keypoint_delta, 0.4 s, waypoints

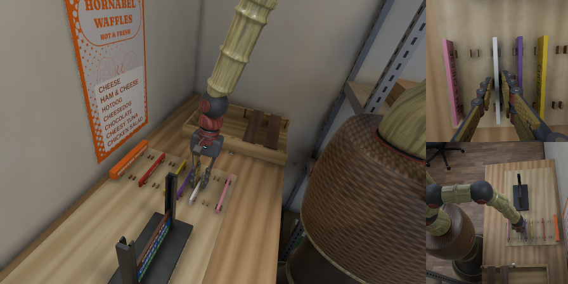R 30 548 549, -4 99 -11, -95 0 30, 19. Camera 574, 8 57 82, 99 -13 0

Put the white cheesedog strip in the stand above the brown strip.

R500500500482500505518500493
